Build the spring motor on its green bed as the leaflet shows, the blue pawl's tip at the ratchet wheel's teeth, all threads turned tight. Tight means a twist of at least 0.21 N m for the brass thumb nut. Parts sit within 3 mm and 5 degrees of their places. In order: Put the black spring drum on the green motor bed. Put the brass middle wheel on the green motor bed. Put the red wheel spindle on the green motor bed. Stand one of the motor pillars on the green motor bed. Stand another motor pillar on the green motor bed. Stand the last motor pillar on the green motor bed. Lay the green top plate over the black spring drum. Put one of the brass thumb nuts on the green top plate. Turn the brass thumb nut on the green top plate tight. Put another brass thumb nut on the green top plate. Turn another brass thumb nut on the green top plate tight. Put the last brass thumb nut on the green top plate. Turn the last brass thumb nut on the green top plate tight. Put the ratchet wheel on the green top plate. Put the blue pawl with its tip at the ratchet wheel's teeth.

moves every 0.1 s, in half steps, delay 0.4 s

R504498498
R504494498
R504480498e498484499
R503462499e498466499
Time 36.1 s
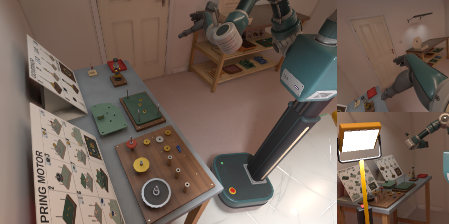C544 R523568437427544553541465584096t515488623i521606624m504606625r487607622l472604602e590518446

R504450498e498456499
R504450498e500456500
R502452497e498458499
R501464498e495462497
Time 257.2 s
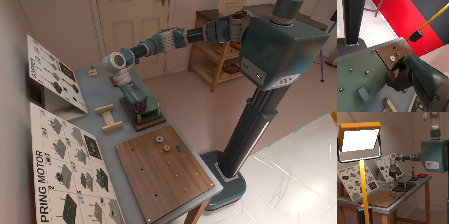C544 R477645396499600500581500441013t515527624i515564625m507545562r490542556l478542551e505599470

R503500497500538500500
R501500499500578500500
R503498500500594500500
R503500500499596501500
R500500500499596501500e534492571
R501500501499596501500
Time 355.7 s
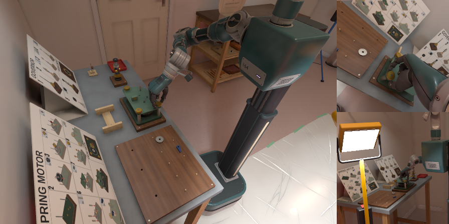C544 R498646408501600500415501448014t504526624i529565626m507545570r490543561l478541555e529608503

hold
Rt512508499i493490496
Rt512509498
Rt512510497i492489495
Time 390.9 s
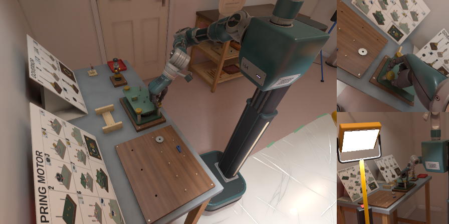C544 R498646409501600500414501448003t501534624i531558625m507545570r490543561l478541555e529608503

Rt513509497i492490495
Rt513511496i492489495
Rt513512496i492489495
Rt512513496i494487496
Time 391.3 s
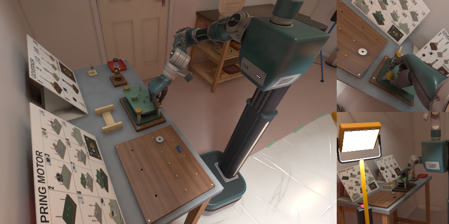C544 R498646409501600500415501448005t504532625i528560626m507545570r490543561l478541555e529608503

Rt511515496
Rt506500500i497501500
Rt506498500i498503500
R501500499500502500500t505495500i498505500
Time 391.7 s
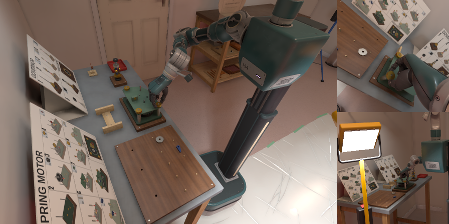C544 R498646409501600500415501448011t510528625i521563626m507545570r490543561l478541555e529608503

Rt501497499i501504499
Rt492499500i507502500
Rt485503500i513497500
Rt483507500i515493500
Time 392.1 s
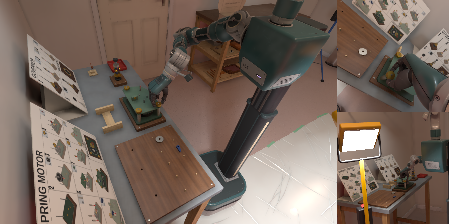C544 R498646409501600500415501448014t515526625i516566626m507545570r490543561l478541555e529608503

Rt489509500i510492500
Rt499511500i502490499
Rt508513499i495487497
Rt511514498i492486496
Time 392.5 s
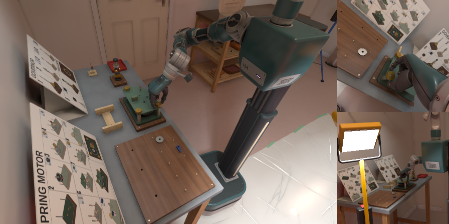C544 R498646409501600500414501449017t506524625i525567626m507545570r490543561l478541555e529608503

Rt512508499i493490497
Rt512508499
Rt512508498i493490496
Rt513509497i493490495
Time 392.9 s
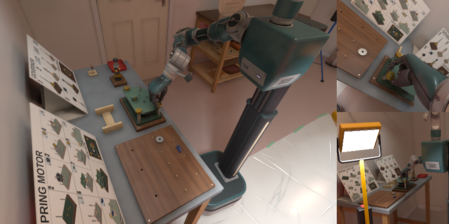C544 R498646409501600500414501449003t501533625i531558625m507545570r490543561l478541555e529608503

Rt515510497i493490495
Ri493490496
Rt516512497i494489496
Rt516513497i494488496
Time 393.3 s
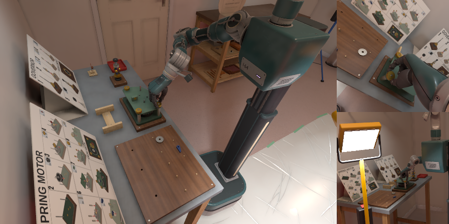C544 R498646408501600500414501448004t502532624i528559626m507545570r490543561l478541555e529608503

Rt515514496
Rt511498500i496503500
Rt508495500i498506500
hold
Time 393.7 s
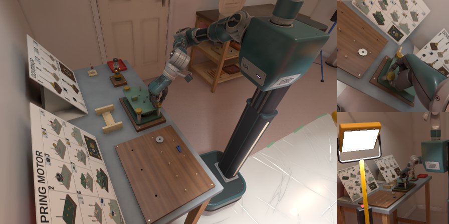C544 R498646408501600500415500448010t506529624i520562626m507545570r490543561l478541555e529608503

Rt498497500i505504500
Rt489501500i512500500
Rt483506500i516495500
Rt485508500i514493500
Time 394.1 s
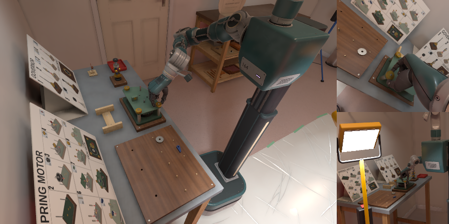C544 R498646409501600500414501449016t516524624i515566626m507545570r490543561l478541555e530608503

Rt494510499i505491499
Rt505512499i497488498
Rt511514498i492485496
Rt512509500i493489497
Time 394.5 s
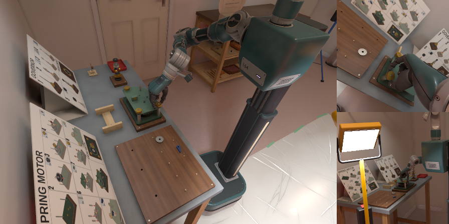C544 R498646408501600500414501449015t503526625i528566626m507545570r490543561l478541555e529608503

hold
Rt512508499i493491496
Rt513508498
Rt514509497i493490495
Rt515509497i493490495
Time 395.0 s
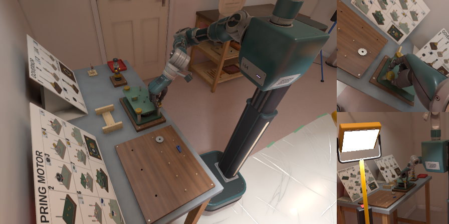C544 R498646409501600500414501449002t502534624i530558626m507545570r490543561l478541555e529608503

Rt515510497i493489495
Ri494489496
Rt515511497
Rt510496501i497503500
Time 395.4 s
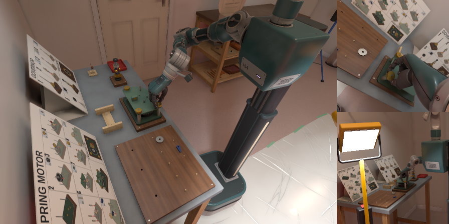C544 R498646408501600500414501448005t502532624i527560626m507545570r490543561l478541555e529608503

Rt509493501i499505500
Rt507492501i500507500
Rt501496500i503504500
Rt493500500i508500500
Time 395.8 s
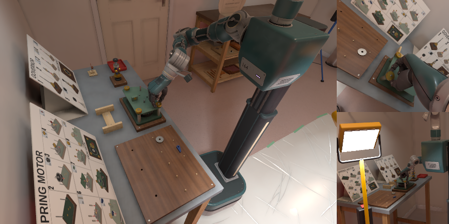C544 R498647409500600500414500448007t505531623i519562625m507545570r490543561l478541555e530608503

Rt488505500i512496500
Rt487507500i511493500
Rt493508500i506492500
Rt502510500i499490499
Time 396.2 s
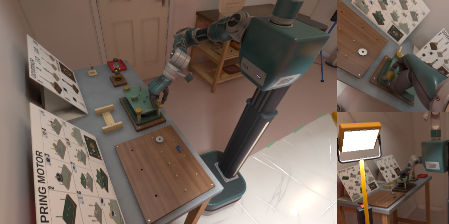C544 R498646408501600500414501448017t513524624i519568625m507545570r490543561l478541555e529608503

Rt509513499i493487497
Rt511513498i492486496
Rt512508500i494490497
hold
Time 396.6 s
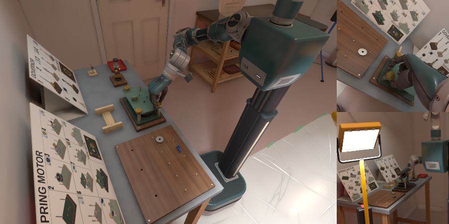C544 R498646408501600500414501449009t499529624i532562626m507545570r490543561l478541555e529608503

Rt512508499i494491496
hold
Rt512509498i493490496
Rt513509498i494490496
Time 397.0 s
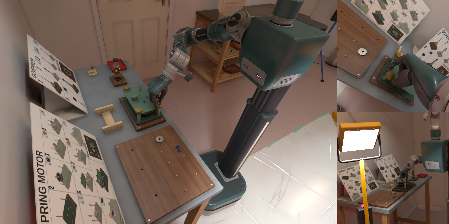C544 R498646408501600500414501449003t502534624i530558626m507545570r490543561l478541555e529608503

Ri494490496
Ri495490496
Rt513510498
Rt503496501i500503500
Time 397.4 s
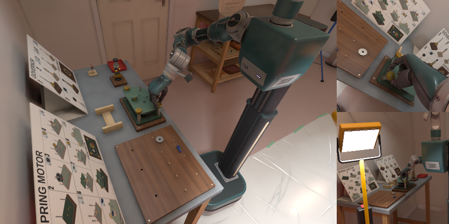C544 R498646408501600500414501448004t502533624i528559626m507545570r490543561l478541555e529608503

Rt501493501i502505500
Ri503505500
Rt498498500i504502500
Rt495502500i505498500
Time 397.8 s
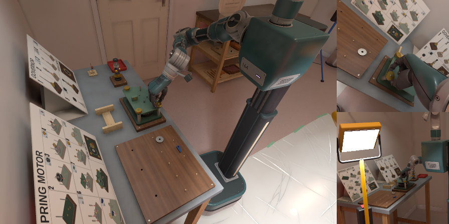C544 R498646409501600500414500448006t504532624i524561626m507545570r490543561l478541555e530608503

Rt494505500i506496500
Rt496505500i504495500
Rt502507500i500493499
Rt507511499i494489497
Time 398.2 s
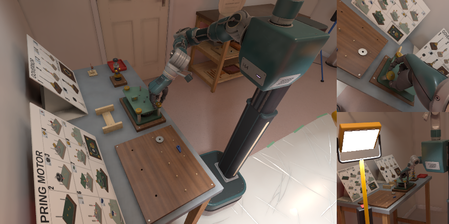C544 R498646408501600500414501449015t504526625i527566626m507545570r490543561l478541555e529608503

Rt511514498i492486496
Rt512509499i493490497
hold
hold
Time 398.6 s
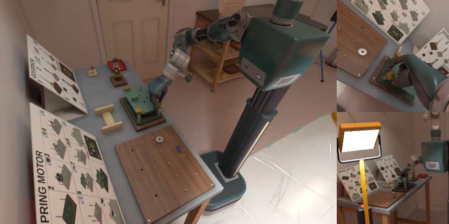C544 R498646408501600500414501449006t499531625i532560626m507545570r490543561l478541555e529608503

Rt511508499
Ri495490496
Rt512509499
hold
hold
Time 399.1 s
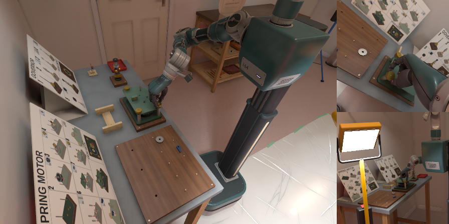C544 R498646408501600500414501448004t502533624i528559626m507545570r490543561l478541555e529608503

Ri495490496
Rt502498500i500502500
Rt500496500i502504500
Rt499495500i503505500
Rt499497500i503503500
Rt498500500i503500500
Rt497502500i503498500
R504500499t497503500i502497500
Rt500505500i499496499
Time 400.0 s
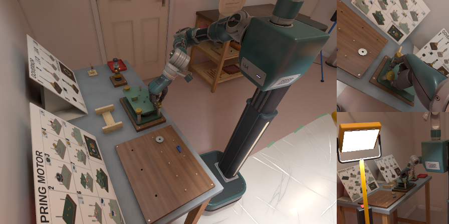C544 R498646408501600500414501448008t502530624i529562626m507545570r490543561l478541555e530608503

Rt506509500i495491498
Rt511512499i492487497
Rt513508500
Ri494490497
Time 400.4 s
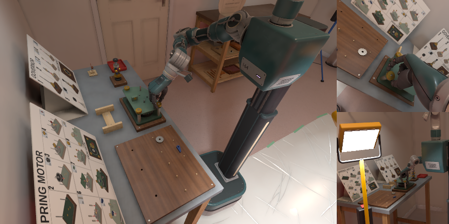C544 R498646409501600500414501449009t498530624i533562626m507545570r490543561l478541555e529608503

hold
Rt511508499
hold
Ri494490496
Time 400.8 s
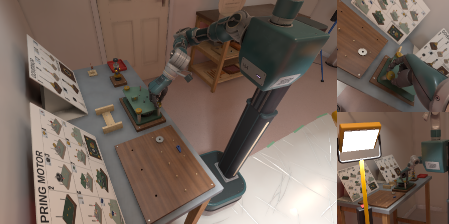C544 R498646409501600500414501449002t502534624i530558626m507545570r490543561l478541555e530608503

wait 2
Ri495490496
Rt509511498i495488496
Rt506507499i497493497
Rt501499500i502500499
Rt499495501i504504500
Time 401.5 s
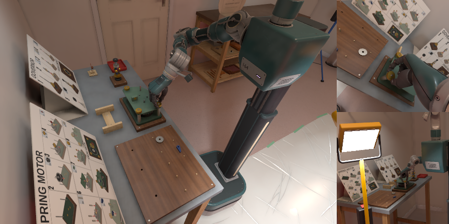C544 R499646408501600500414501448003t501534624i528559626m507545570r490543561l478541555e530608503

Rt501494500i501505500
Rt505492500i495507500
Rt511493500i489507500
Rt513494500i487505500
Rt499501500i502499500
Rt499501500i500501500m500499502r500500502l500499502
Rt503500500i496502500m499499504r500497504l501498503
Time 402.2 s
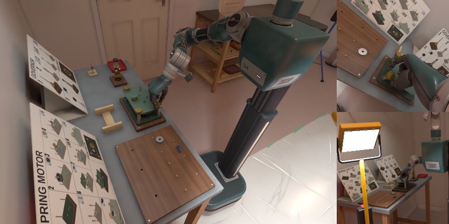C544 R498646409501600500414501449011t502528624i529564625m507545570r490543561l478541555e530608503

Rm499499504r500497504
Rr500498503l501499503
R501498499500496500500t502494500i498506500
R501500499500490500500i499507500
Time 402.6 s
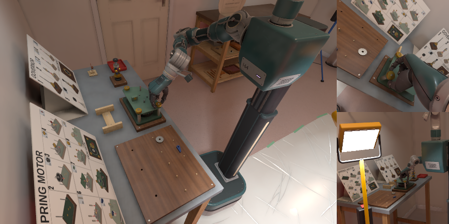C544 R498646409501600500414501449017t510524624i522567625m507545570r490543561l478541555e530608503

R501500499500478500500
R503500500500464500500i500502500
R503500500500448500500
R504500499500434500500
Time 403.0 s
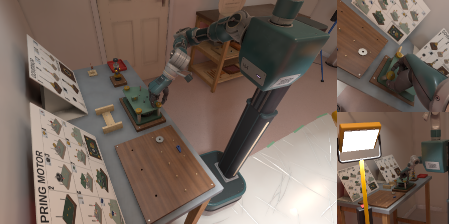C544 R498646408501600500415501448019t515523624i515571625m506544574r490540566l479539559e530608503

R501500499500424500500i500499500
R501500499499420499500
R501498499497418500500
R501498499497418500500
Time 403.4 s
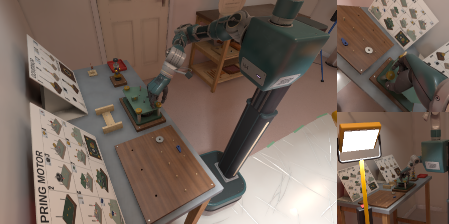C544 R498646409501600501431501428027t515518624i515576625m506544574r490540566l479539560e530602507

R503498497499418499500
R504498499500416500500
R504498499500420500500
R504500499500428500500
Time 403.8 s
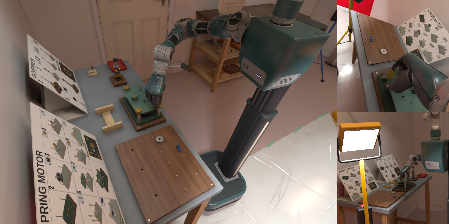C544 R498647409500600500481500402026t515518624i515576625m506544574r490540566l479539560e529597509

R503500497500442500500
R506498497500460500500
R506498497500472500500
R507498499501478501500
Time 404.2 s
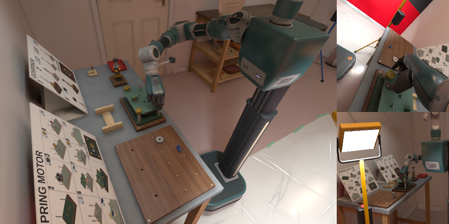C544 R498646409500600500539500408026t515518624i515576625m506544574r490540566l479539560e523599502

R506498497501482501500
R503498497500486500500
R503498497500490500500
R504498499500494500500
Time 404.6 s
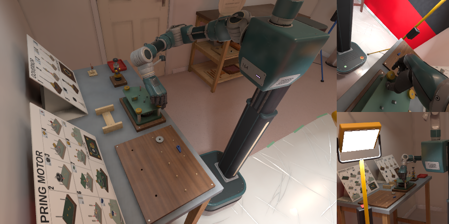C544 R499646408500600499567499425026t515518624i515576625m506544574r490540566l479539560e518602495

R504500499500496500500
hold
hold
hold
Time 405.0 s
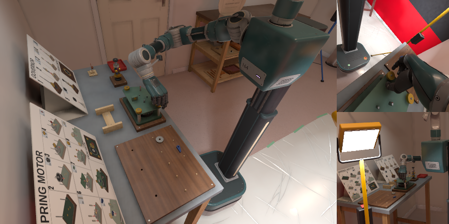C544 R499646408500600499574499433026t515518624i515576625m506544574r490540566l479539560e517602492

R503498500t500505500i500495500
hold
Ri500495500
Rt500504500i500495500
Rt500504500i500495500
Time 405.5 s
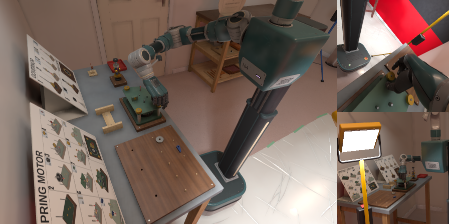C544 R499646408500600499576499435026t515518624i515576625m506544574r490540566l479539560e516602492

Rt500504500i500495500
Rt500499500i500495500
Rt500499500i500495500
Ri500495500
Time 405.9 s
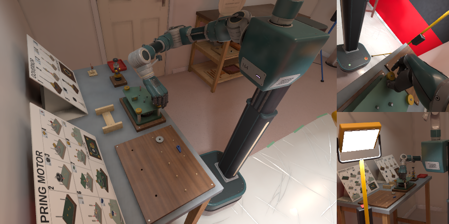C544 R499646408500600499576499435018t515524624i515570625m506544574r490540566l479539560e517602492

Rt500502500i500498500
Rt502520494i503482493m500500498r500501499l500501498
Rt503537486i506467483m500500497r500500497l500500497
Rt506545478i509458474m500500497l501500497
Ri508459475m500500497r500500497l501500497
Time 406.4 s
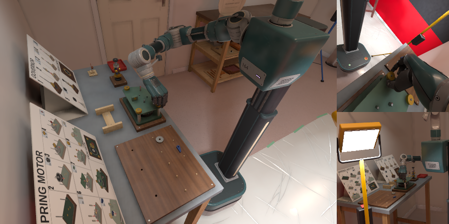C544 R499646408500600499576499435015t515523625i515564626m506544574r490540566l479539560e517602492

Rt506544478m500500497r500500497
Rm500500497l501500498
Rm500500497r500500497l500500498
hold
Ri509458474m500500497r500501497l500500498
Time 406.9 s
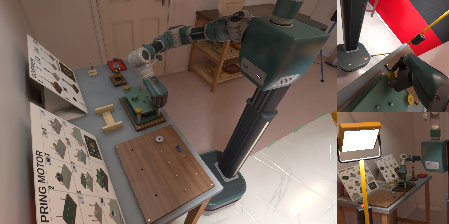C544 R499646408500600499576499435011t515527624i516562625m506544571r490540563l479539557e517602492

hold
Rm500500497r500501498l500501498
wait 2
Ri509458475m500501498r499501499l500501499
hold
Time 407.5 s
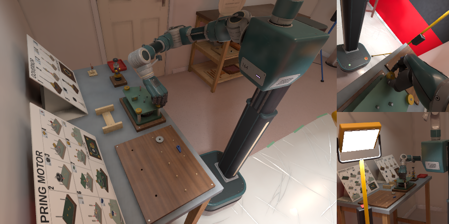C544 R499646408500600499576499435011t515527624i516562625m506544566r490541558l479539553e517602492

hold
Rr500502499l500501500
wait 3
R503498500501504501500
R503498500501508501500
R504498499500512500500
R503498497500516500500
R503498497500522500500
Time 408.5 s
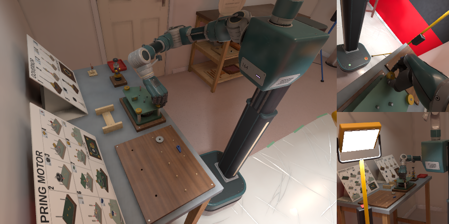C544 R499646408500600499576499435011t515527624i516562625m506545562r490543556l478542551e517602492

R501498499500526500500
R503498497499528501500
R503498497500530503500t511543478
R501498499501530501500
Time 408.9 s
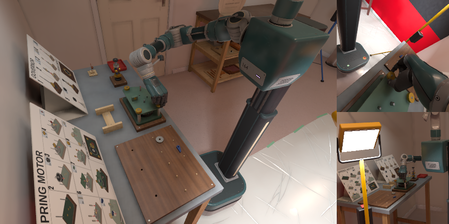C544 R499646408500600500571500430011t513528624i516562625m506545562r490543556l478542551e518602494

R500498497500528500500
R500498497500528500500t515543478
R501498499499530501500
R501498499499530501500
